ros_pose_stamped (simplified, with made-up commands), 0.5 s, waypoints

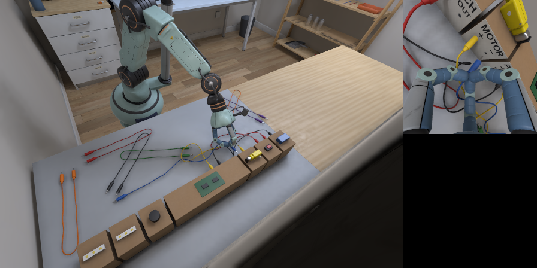R 609 163 48, 65 0 -76, 30 -92 25, 1, tips 0 -11 133, 7 3 131, -6 4 134. Base. Camera 885 -189 636, -50 38 -78, 54 84 6
pose: {position: {x: 0.6088, y: 0.1630, z: 0.0480}, orientation: {x: 0.920, y: 0.186, z: 0.338, w: 0.067}}
gripper: {position: 0.0011}
thumb: {thumb_x: 0.0000, thumb_y: -0.0111, thumb_z: 0.1327}
index: {index_x: 0.0069, index_y: 0.0029, index_z: 0.1314}
middle: {middle_x: -0.0058, middle_y: 0.0039, middle_z: 0.1338}
base: {forward: 0.0000, left: 0.0000, turn_left: 0.000}

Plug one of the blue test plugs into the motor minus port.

pose: {position: {x: 0.6181, y: 0.1630, z: 0.0460}, orientation: {x: 0.924, y: 0.173, z: 0.335, w: 0.065}}
gripper: {position: 0.0000}
thumb: {thumb_x: 0.0000, thumb_y: -0.0061, thumb_z: 0.1297}
index: {index_x: 0.0004, index_y: 0.0004, index_z: 0.1269}
middle: {middle_x: 0.0037, middle_y: -0.0021, middle_z: 0.1263}
base: {forward: 0.0002, left: 0.0000, turn_left: 0.000}
